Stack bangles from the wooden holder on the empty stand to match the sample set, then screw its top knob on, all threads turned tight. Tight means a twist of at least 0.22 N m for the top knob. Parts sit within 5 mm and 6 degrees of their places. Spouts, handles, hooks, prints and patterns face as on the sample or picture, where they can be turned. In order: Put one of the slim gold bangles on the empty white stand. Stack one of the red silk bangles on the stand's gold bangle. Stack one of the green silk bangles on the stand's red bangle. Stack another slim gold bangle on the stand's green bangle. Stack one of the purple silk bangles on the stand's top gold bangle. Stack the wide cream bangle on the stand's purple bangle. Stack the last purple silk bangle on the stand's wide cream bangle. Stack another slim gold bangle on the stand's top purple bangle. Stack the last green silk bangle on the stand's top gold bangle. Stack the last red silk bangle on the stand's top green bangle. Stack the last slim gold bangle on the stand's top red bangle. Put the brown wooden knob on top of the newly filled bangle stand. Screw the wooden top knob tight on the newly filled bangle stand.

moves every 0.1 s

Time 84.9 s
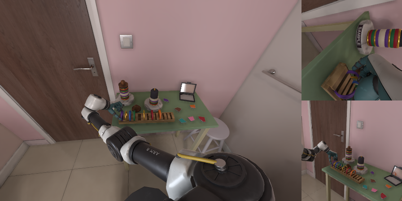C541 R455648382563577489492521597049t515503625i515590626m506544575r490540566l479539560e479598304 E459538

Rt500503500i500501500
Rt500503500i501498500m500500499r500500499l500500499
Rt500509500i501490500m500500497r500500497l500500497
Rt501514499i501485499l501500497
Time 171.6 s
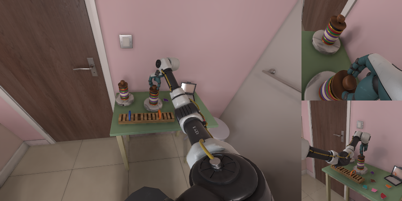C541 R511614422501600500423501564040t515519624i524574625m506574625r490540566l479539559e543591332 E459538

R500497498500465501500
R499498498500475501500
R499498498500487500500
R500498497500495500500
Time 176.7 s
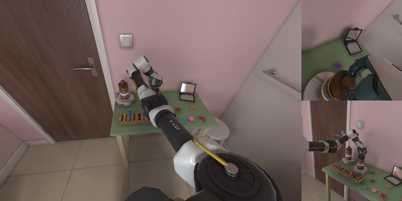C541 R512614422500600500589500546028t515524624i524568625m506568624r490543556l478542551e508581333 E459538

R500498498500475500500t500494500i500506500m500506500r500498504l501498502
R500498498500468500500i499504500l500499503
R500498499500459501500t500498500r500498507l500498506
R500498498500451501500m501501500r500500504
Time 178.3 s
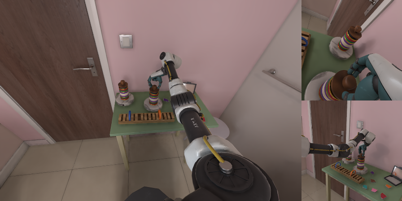C541 R512614422500600499407500537040t515519624i524574625m506575625r490540566l478539560e536578338 E459538

hold
hold
R500497498501501500500t500504501i500497501m500495500
R500498497501502500500t500512501i500489501m500488500
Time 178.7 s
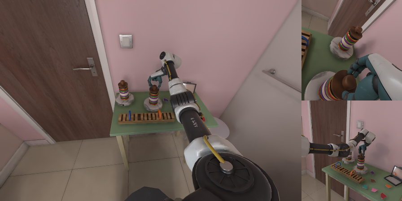C541 R512614422500600500407500537036t515521625i524572626m506572626r490540566l478539560e536578338 E459538

R500498497500503500500t500512500i500489500m500488500
R500498497500504500500t501506499i500497499m500497499
R501498498500506500500t501510497i499496498m500496497r500501498l501500498
R501498498500510500500t502518494i499493497m500492496r500500497
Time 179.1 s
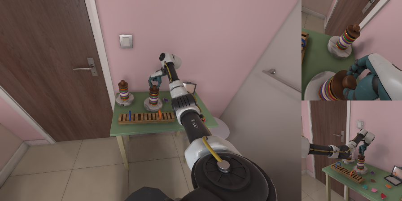C541 R512614422500600500410500544025t515527625i524568625m506568625r490541565l479539559e538581336 E459538

R501497498500521500500t502518494i499491497m500491496r500500497l501500497
R500497498500533500500t502519494i498489497m500489496r500500497
R500497498501542500500r500500497l501500498
R500497498501547500500r500500497l500500498
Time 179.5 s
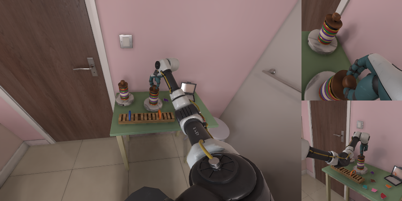C541 R512614422500600500440500580024t515528624i524568625m506567625r490540561l479539556e544592331 E459538

R500497498500550500500r500500497l500500498
R500497498500553500500
R500497499500554500500r500501497l500501498
R501497499500554499500
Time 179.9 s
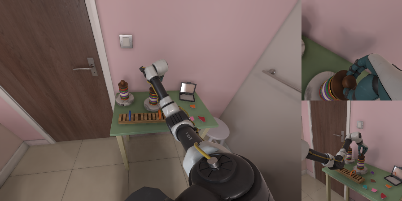C541 R511615422499600499510501600024t515528624i524567625m506567625r490541558l479540553e534599328 E459538

R501497498500555499500
R501497498500555499500r499501499l500501499
R502497498500550499500
R502497498501539498500
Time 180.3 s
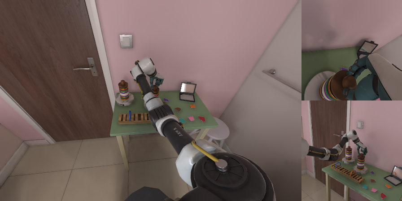C541 R512615422499600499568501573024t515527624i524567625m506566625r490542557l478541552e515592330 E459538

R502497498501530498500r500502499l500501499
R502497498500526499500
R502497498500523500500
R502497498500515500500
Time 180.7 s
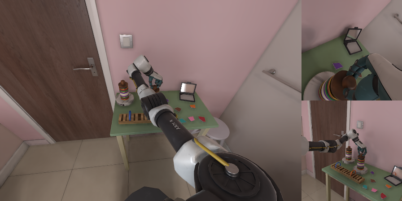C541 R512615422500600500592500539024t515527624i524566625m506566625r490543556l478542551e507579333 E459538

hold
hold
Ri499491498m499491497
R502497497501501500500t501509498i500496499m500496499
R502497497501500500500t500499500i500501500m501500500
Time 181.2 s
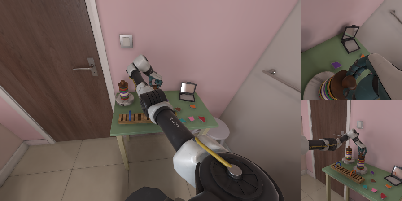C541 R512614422500600500593500536025t515527624i524566625m506566625r490543556l478542551e505575334 E459538

R502497498500492500500t500498500i499503500m500502500
R501497498500483500500t500496500i499504500m500504500
R501498497500477500500t500495500i500505500m500506500r500498502l500499502
R500499497500476500500m500505500r500497504l500499503
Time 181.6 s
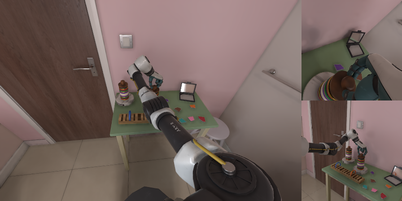C541 R512614422500600500585500553034t515522625i523571625m506570625r490543556l478542551e509585332 E459538

R500499499500471500500t500498500r500498507l501498505
R500498499500461501500l501499503
R500498498500453501500r500499503l501498503
R500497498500448500500r500500502l501499503
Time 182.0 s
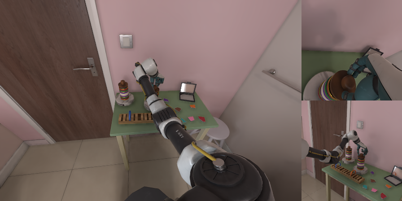C541 R512614422500600500547500588038t515520625i524573625m506573625r490540563l479540556e522597329 E459538

R500498499500446500500t500501500r500500502
R500498499500446501500r500500502l500500502
R499498499500447501500r500500502
R499497498500448501500
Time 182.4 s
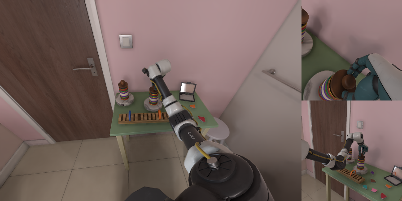C541 R512614422501600500474501596038t515520625i524573625m506573625r490540566l479539559e539598329 E459538

R500497498500449501500
R500497499500452501500
R500498500499456501500
R499501499499464501500
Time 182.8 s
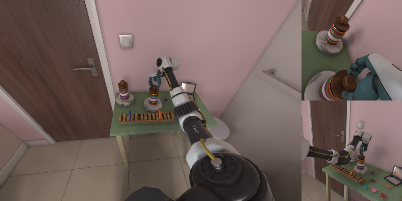C541 R512614422501600500424501564037t515521625i524573625m506573625r490540566l479539559e541587334 E459538

R499504498500474501500
R499505497501485501500
hold
hold
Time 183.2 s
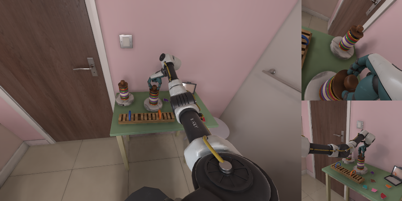C541 R511617422500600500407500537037t515521625i524573625m506573625r490540566l479539559e536579337 E459538

hold
hold
Rt500509500i500492500m500492500
Rt500512500i500488500m500488500
Rt500512500i500488500m500488500
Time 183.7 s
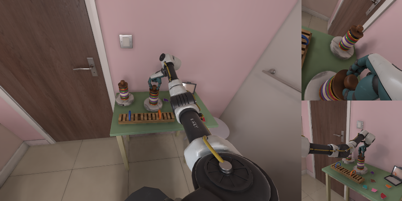C541 R511617422500600500407500537026t515526625i524567626m506567626r490540566l479539559e536579337 E459538

R500498497t500505498i499500499m500500499r500500499
R500501497t501514495i498497498m500497497r500500497l500501498
R500504497t502522492i498493496m499493495l501500497
R499506497500500500500i499491497r500500497l501501497
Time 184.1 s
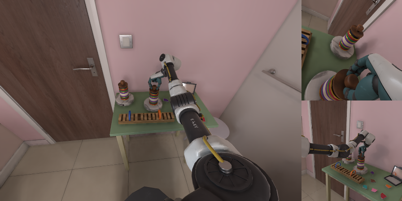C541 R511617423500600500407500537023t515528624i523567625m506566625r490540564l479539557e536580337 E459538

R499508498t502522493i499488497m500490496r500500497l501501498
R498509498i499487497m500493498r500500497l500500498
R498511498t502520494r500500497l500500498
R499512498t502521493m500492497r500500497l500500498
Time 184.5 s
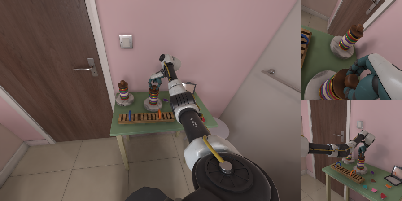C541 R512617423500600501407500537022t515529624i524567625m506564625r490540560l479540555e536579339 E459538

hold
R498513498t502522493i498488497m500493497r500501498l500501498
R498513498499502500500
R498514498499505500500
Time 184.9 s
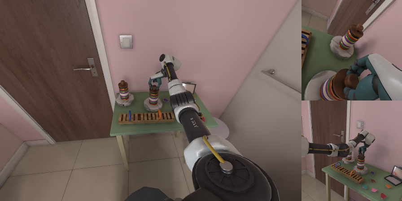C540 R512617424500600500408500538021t514529624i524567625m506564625r490541558l478541552e536579339 E459538

R498513498499509500500m499492496r500501499l500501499
R498513498500513500500
R499513498500517500500
R499513499500520500500m500491496r499501499
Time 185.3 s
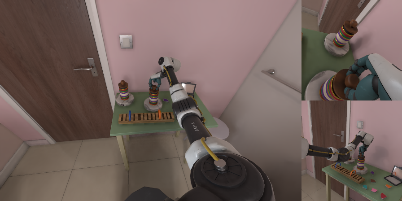C540 R512617423500600500415500553021t513529624i524566625m506565625r490542557l478542551e540586336 E459538

R499513499499522500500
R499513499499523500500
R498513499500523500500
R499513499500524499500
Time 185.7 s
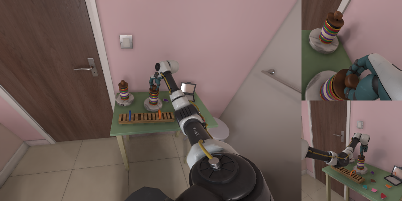C540 R512617423500600500433500574021t514529624i524566625m506564625r490542556l478542551e544593332 E459538

R499513499500524500500
R499514499500523500500
R499514499500523500500
R499514500499523499500
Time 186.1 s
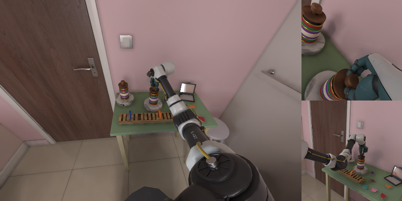C540 R512617423500600500460499592021t514529624i524567625m506565625r490542556l478542551e542598330 E459538

R499514500499523499500
R500514499500523499500
R500514499500523499500
R500514499500524499500
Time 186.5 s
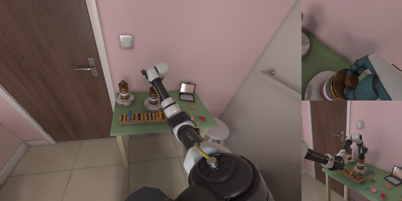C540 R512617424500600500495500600021t514529624i524566625m506564625r490542556l478542551e536600329 E459538

R500514500500524499500
R500514499500523499500
R500514499499523499500
R501514499499523499500
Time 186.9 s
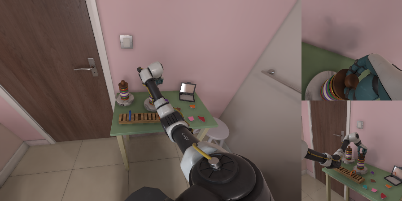C540 R512617424499600500527500596021t514529624i524566625m506564625r490542556l478542551e527600329 E459538

R501515499500523499500
R501515499500523498500
R501514499499523498500
R501514499499524498500
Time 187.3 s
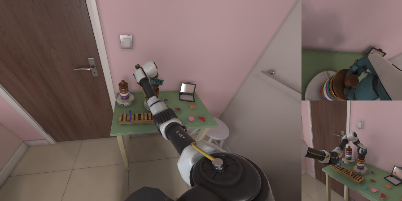C540 R512617424499600500556500583021t514529624i524566625m506564625r490542556l478542551e519596330 E459538

R501515499499523498500
R501515499499523498500
R501515499499523499500
R501514498499524499500
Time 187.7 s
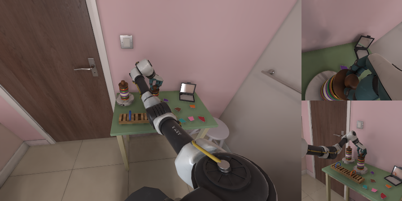C540 R512617424499600501579501561021t513528624i524565625m506564625r490542556l478542551e512588333 E459538

R502514498499524498500
R502515498499521498500
R502515497499512498500
hold
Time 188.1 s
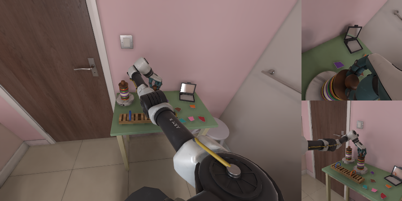C540 R512617424499600501592500538021t510528623i524564625m506565625r490542556l478542551e506576335 E459538

hold
R504510496498499499500t506521494i498491498m500491497
R505506495499497499500t503510498i499496499m500496499
R505505495499496498500t499500500i500501500m500501500
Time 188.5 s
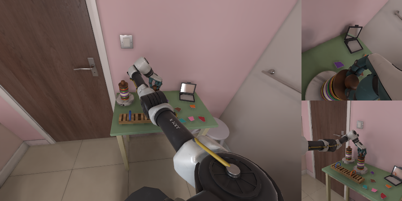C541 R512617423499600501592501540021t511528624i524564625m506564625r490542556l478542551e507578334 E459538

R504505495499496498500t499498500i500503500m500504500
R504505495499497498500t498496500i500505500m500506500
R504505495500496499500t499492500i500509500m500509500r500498502l500499501
R502505496500485499500t499492501i499509501m500508501r500498506l501498505
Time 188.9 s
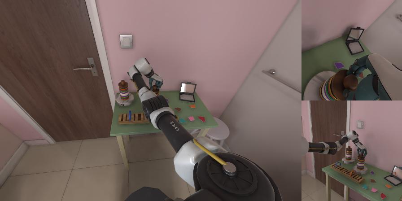C541 R512617423499600500589500545030t514524624i524569624m506569624r490542557l478542551e508583333 E459538

R501505497499473499500t499493501l500499503
R501505497499465499500t499494501i499505501l501498503
R500505497499461499500i500504501m500503501r500500502l501498503
R499505497500460499500r500500502
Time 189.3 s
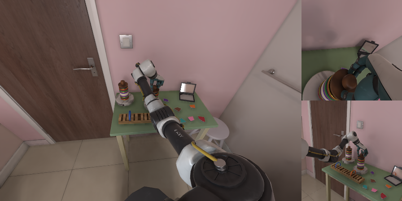C541 R513617423500600500562500578040t517520624i523575625m506574625r490540562l479539556e518596330 E459538

R499505498500460500500t496497500i501502500r500500504l500500503
R499505498499466500500t497503500i501499500m500499500
R499505498499474499500t498510499i500494499m500495499r500501500l500501500
R499505497499485499500t498518497i500490499m500492498r500500497l501501497
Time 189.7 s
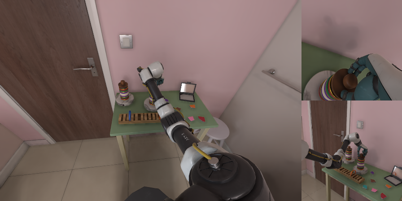C541 R512617423500600500520500598038t518521624i523576625m506573625r490540566l478539559e529601328 E459538

R500505498500493500500t499521495i500489498m500491497r500500497
R501505499500498500500t498513497i500494499m500496499r500500497
Rt499507499i500496500r500500497l501500498
Rt499503499i500499500m500499500l500500498
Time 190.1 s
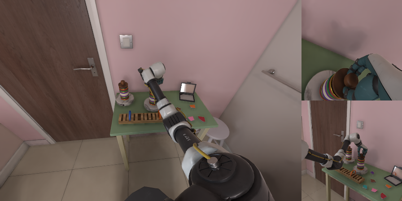C541 R512617423500600500514500599025t517529623i523569625m506568624r490540562l479540556e531601328 E459538

Rt499506499i500498500m500498500r500500497l500500498
R501508499t500513496i499495499m500494499l500501498
R501510498t500519495i499492499m500492498r500501498
R501511498r500501498l500501498
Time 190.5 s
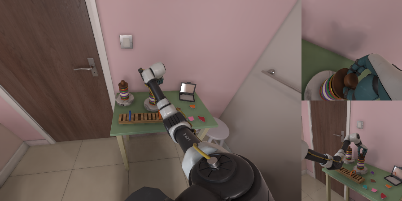C540 R512617423499600501514499599024t517529623i523569625m506566624r490541559l479540553e532601328 E459538

R501512499t500520494i499490498m500492497r500501498
R501514499i499489498m500491497r500501498l500501499
Rl500501499
R500515499498503499500
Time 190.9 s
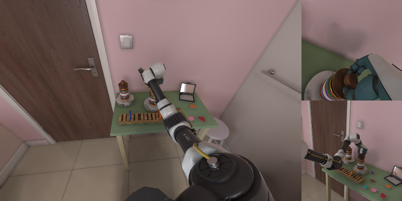C540 R512617423499600501514499599023t517529623i524569625m506566624r490542557l478542551e532601328 E459538

R500515499498506499500t500520494m500491497r500501499
R500515499498509498500
R500515499499512498500
R501515499499516499500t501521493i498489497m499491496
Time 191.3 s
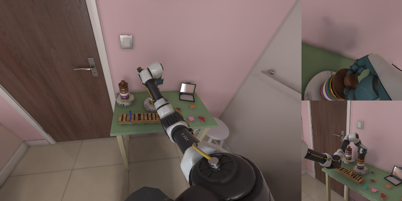C540 R512617423499600501528499596022t514529623i524568625m506565625r490543556l478542551e529601329 E459538

R501515499498517499500
R501515499498514498500
R502515499499510498500
R502515498499507498500
